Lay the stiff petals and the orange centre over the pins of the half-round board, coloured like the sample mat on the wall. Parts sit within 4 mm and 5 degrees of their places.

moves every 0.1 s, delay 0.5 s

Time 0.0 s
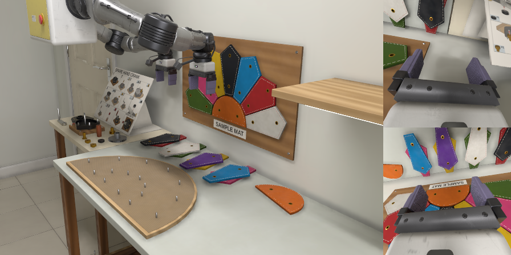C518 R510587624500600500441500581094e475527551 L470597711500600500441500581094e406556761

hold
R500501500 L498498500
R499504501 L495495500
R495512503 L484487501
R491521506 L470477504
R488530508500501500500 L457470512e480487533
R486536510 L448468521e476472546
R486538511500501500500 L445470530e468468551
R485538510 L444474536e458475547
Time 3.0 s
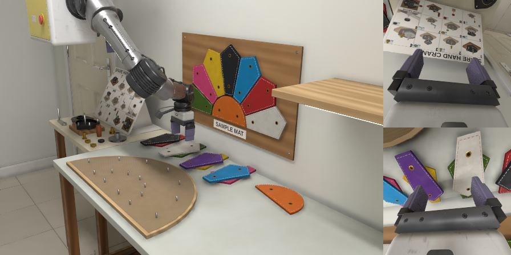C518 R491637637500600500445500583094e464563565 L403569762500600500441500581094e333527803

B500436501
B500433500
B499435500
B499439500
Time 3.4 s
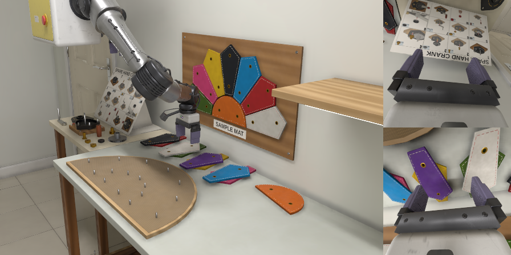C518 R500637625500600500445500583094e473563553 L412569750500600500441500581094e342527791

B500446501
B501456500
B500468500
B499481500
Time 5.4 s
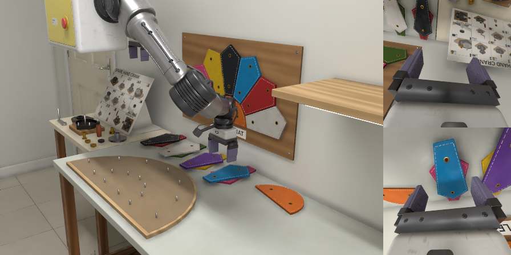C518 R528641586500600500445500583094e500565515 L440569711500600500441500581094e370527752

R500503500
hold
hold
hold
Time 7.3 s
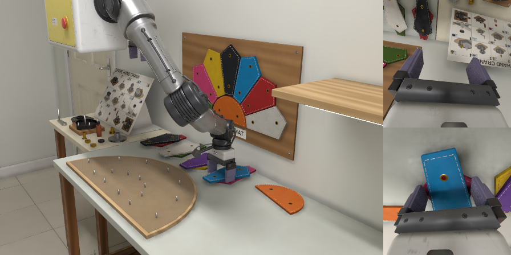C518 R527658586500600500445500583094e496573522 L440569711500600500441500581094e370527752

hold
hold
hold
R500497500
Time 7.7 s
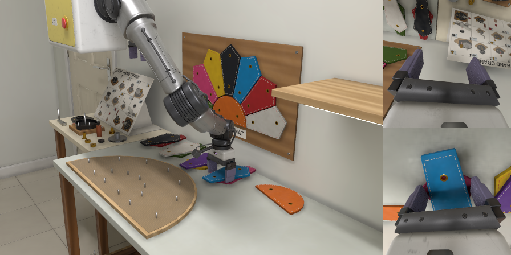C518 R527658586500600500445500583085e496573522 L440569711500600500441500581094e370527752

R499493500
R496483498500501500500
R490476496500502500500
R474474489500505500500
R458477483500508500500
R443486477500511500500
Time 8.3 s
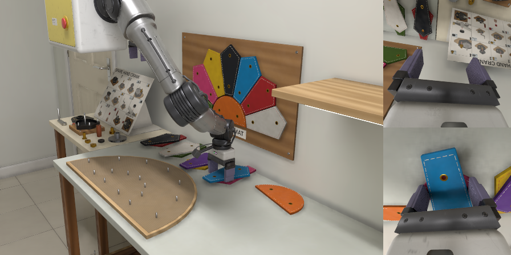C518 R527658586500600500445500583084e496572521 L440569711500600500441500581094e370527752

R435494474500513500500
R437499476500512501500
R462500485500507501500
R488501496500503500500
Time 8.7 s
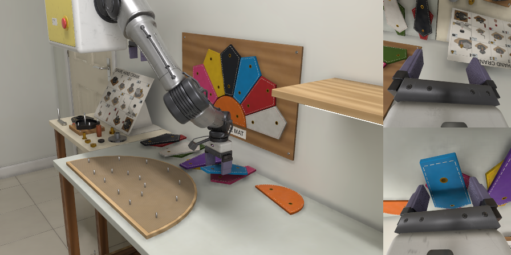C518 R520648584501600500449500586086e494567512 L440569711500600500441500581094e370527752

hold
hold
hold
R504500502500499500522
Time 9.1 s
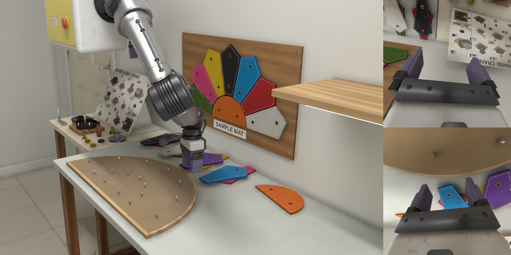C518 R495645574500600500464500593072e484563501 L440569711500600500441500581094e370527752

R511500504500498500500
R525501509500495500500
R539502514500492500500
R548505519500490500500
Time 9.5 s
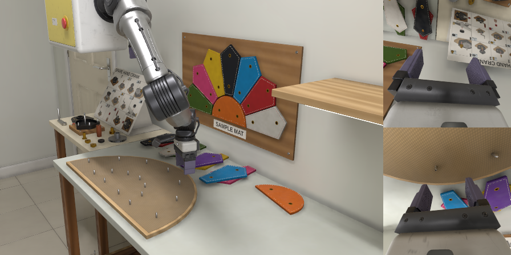C518 R494646573500600500465500594072e484563501 L440569711500600500441500581094e370527752

R550509520500490500500
R543511517500491500500
R532510513500493500500
R519507507500496500500
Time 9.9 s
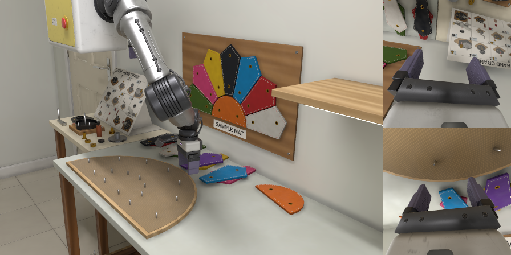C518 R501646576500600500460500592089e488564505 L440569711500600500441500581094e370527752

R509504503
R504502500
R501501500500500500500
hold
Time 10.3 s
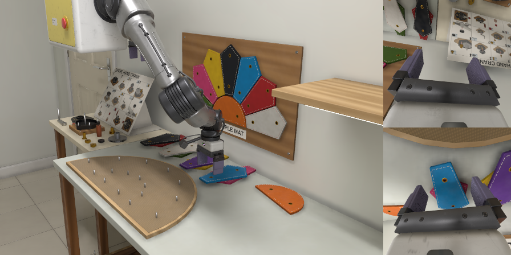C518 R519649583500600500449500586094e494568513 L440569711500600500441500581094e370527752

hold
hold
R500503500
R501507501
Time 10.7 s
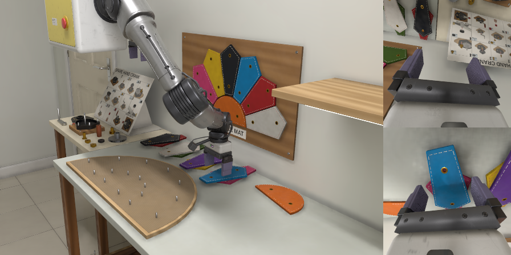C518 R524651585500600500446500584094e496570517 L440569711500600500441500581094e370527752

R501513501
R500516501
R499514500500499500500
R500509500
hold
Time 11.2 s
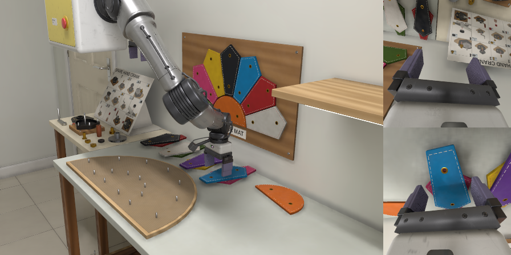C518 R524653585500600500446500584094e496570518 L440569711500600500441500581094e370527752

hold
hold
R500500499500500500478
hold
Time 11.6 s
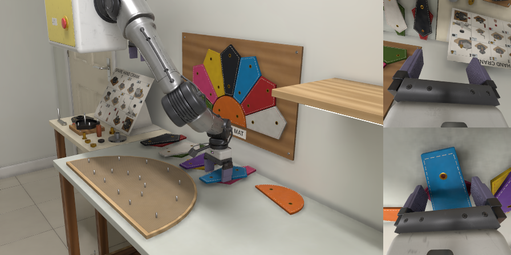C518 R524658585500600500445500584094e495573520 L440569711500600500441500581094e370527752

hold
hold
hold
hold
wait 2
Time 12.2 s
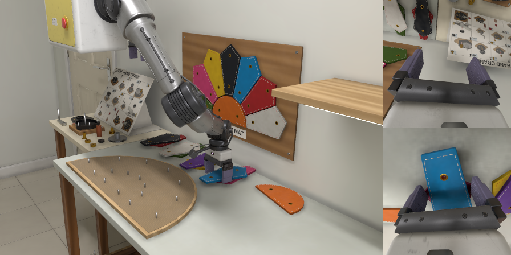C518 R524658585500600500445500584086e495573520 L440569711500600500441500581094e370527752

R500497500
R499493500
R496484499500501500500
R490476496500502500500
R476474490500505500500
R461477484500508500500
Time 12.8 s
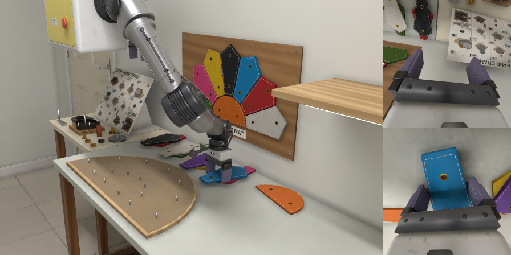C518 R524658585500600500445500584084e495573520 L440569711500600500441500581094e370527752

R446486479500511500500
R438493476500512500500
R435499475500513501500
R436502475500513501500
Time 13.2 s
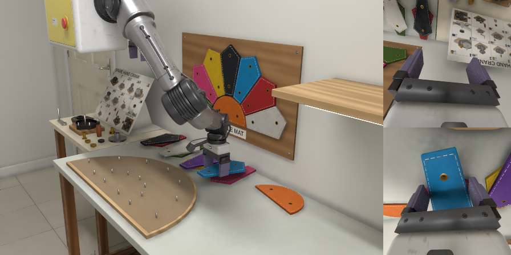C518 R521651584500600500447500585085e495570516 L440569711500600500441500581094e370527752

R439506477500512500500e468493480
R444509479500511500500
R455511483500509500500
R467510487500507500500
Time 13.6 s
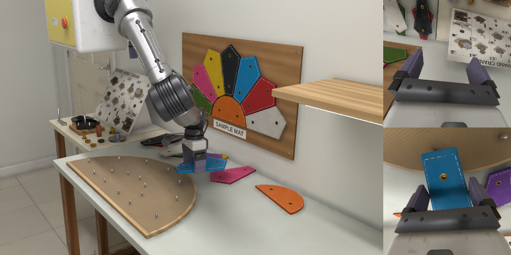C518 R496645574500600500463500593084e484563502 L440569711500600500441500581094e370527752

R481507493
R492504497
R498501499
R499500500500501501500
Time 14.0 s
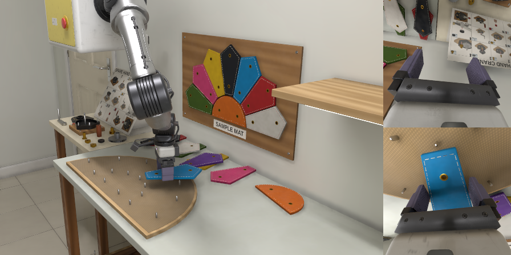C518 R475648566500600500477500597084e474561496 L440569711500600500441500581094e370527752

hold
R500500500500500500500
R501500500
hold
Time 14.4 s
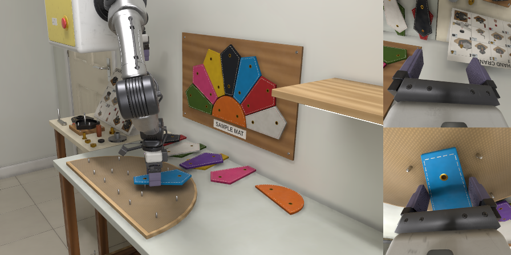C518 R468651563500600500482500598084e466561494 L440569711500600500441500581094e370527752

hold
R501502499
R501503499
R500505499
R500506500
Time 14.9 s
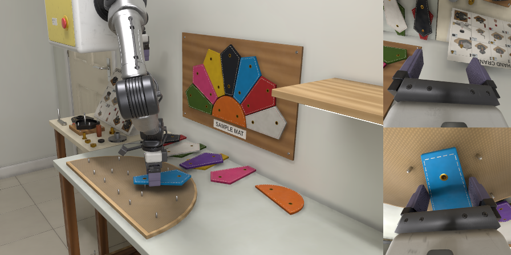C518 R467651563500600500482500598084e466561494 L440569711500600500441500581094e370527752

R500507500
R500507500
R500507500
R500507500
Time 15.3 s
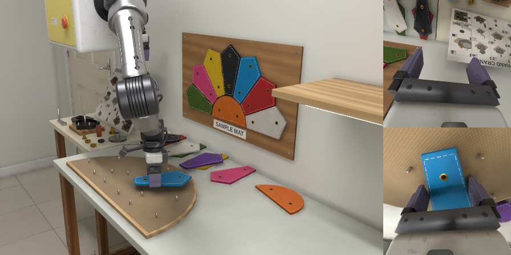C518 R468652563500600500482500598084e466562494 L440569711500600500441500581094e370527752

R500506500
R500504500
hold
hold
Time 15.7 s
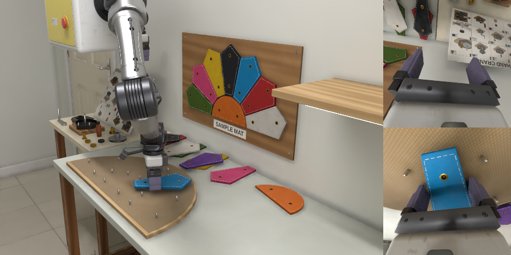C518 R468655563500600500482500598084e465563495 L440569711500600500441500581094e370527752

hold
R500500500500500500510
hold
hold
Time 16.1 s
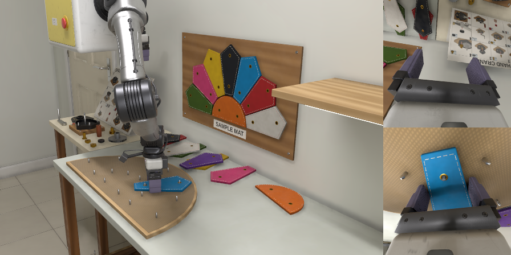C518 R468657563500600500482500598084e465564496 L440569711500600500441500581094e370527752

hold
hold
hold
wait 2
R500497500
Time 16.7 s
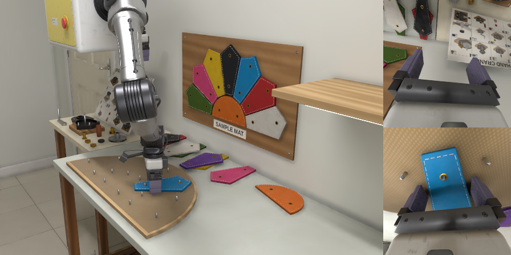C518 R468657563500600500482500598094e465564496 L440569711500600500441500581094e370527752

R501494500
R504486501500499500500
R509480504500498499500
R523478510500496499500
R537481517500495499500
R550488524500493499500
R556494527501491499500e534508520
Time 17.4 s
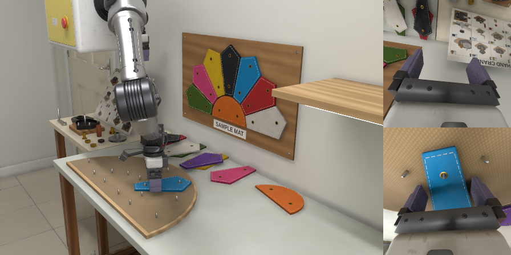C518 R468655563500600500482500598094e465563495 L440569711500600500441500581094e370527752

R559498528501491499500e534509523
R560499527501491498500
R559500527501491498500
R558501527500491499500
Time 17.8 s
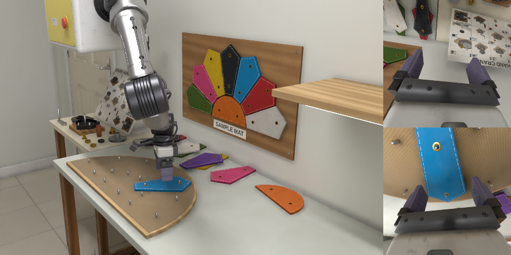C518 R482646569501600500475500597094e475562497 L440569711500600500441500581094e370527752

R559501527500491499500
R559502527501491498500
R556507526501492498500
R550512524500493498500
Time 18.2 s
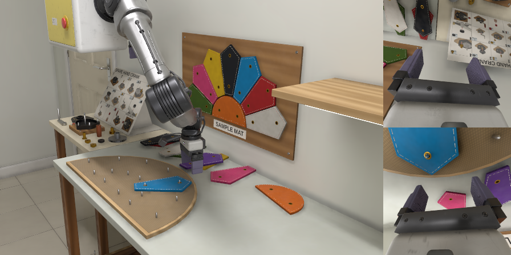C518 R506646581503600502462500592094e488566507 L440569711500600500441500581094e370527752

R540514519500494498500
R529513513500495499500
R517509507
R508505504500499499500
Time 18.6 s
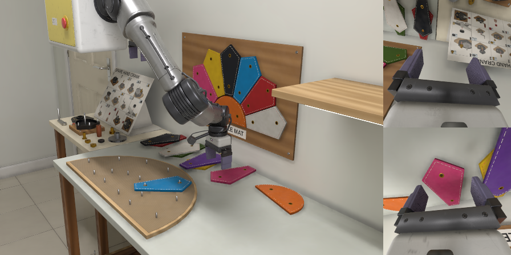C518 R531647592505600503451500587094e498571521 L440569711500600500441500581094e370527752

hold
R500501499
hold
hold
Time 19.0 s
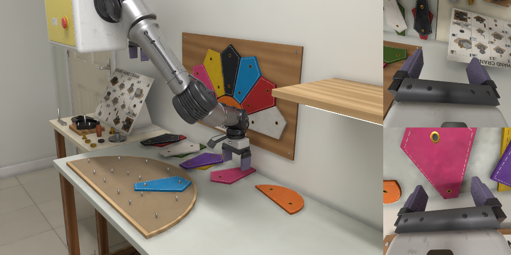C518 R544652598505600503445500583094e503574532 L440569711500600500441500581094e370527752

hold
R501503500501500501500
R502507500
R502513500
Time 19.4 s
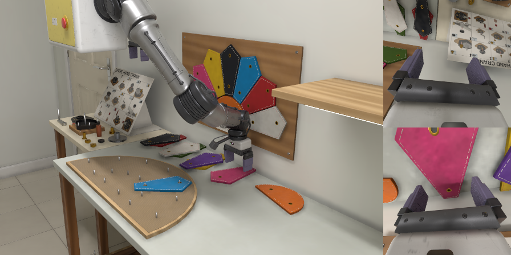C518 R545653598506600503444501583094e503574533 L440569711500600500441500581094e370527752

R500516501
R499514501
R500509500
hold
hold
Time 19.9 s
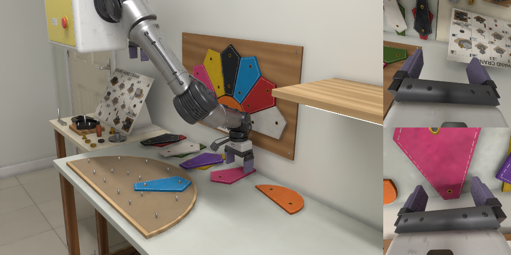C518 R545655598505600504444500583094e503575533 L440569711500600500441500581094e370527752

hold
R500500500500500500478
hold
hold
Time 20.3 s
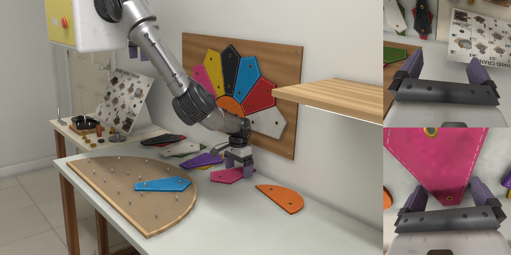C518 R545660598505600504444500583094e502577536 L440569711500600500441500581094e370527752

hold
hold
hold
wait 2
R500497500
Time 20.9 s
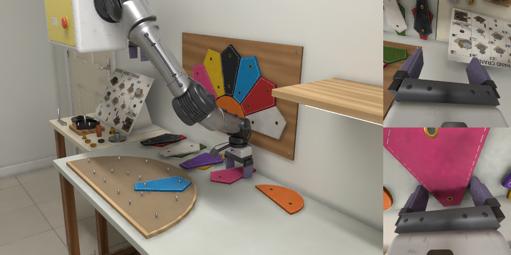C518 R545660598505600504444500583086e502577536 L440569711500600500441500581094e370527752

R500493500500501500500
R496483500500503500500
R489475500500506500500
R474472500500514501500
R457474500500523502500
R442481500500530502500e474506479
